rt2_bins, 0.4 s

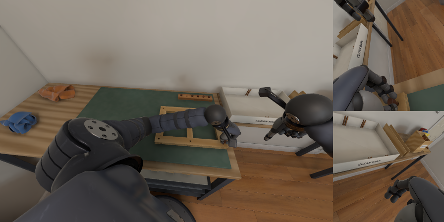R 568 -65 171, 0 0 -100, 94 -34 0, 57, tips 15 10 124, 24 82 125, 7 83 125, -10 41 66, -22 39 59. L 499 54 54, 0 -1 -100, -82 57 -1, 5, tips 15 -36 124, 23 -56 125, 6 -56 125, -10 -43 56, -22 -42 51. Base. Camera 106 56 561, 49 48 -73, 70 -71 0

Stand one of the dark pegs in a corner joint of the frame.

0 128 128 128 128 128 128 103 128 128 128 128 128 128 128 128 128 128 128 128 128 128 128 128 128 133 128 128 128 227 128 138 131 129 122 129 128 122 129 128 128 128 128 128 128 128 128 128
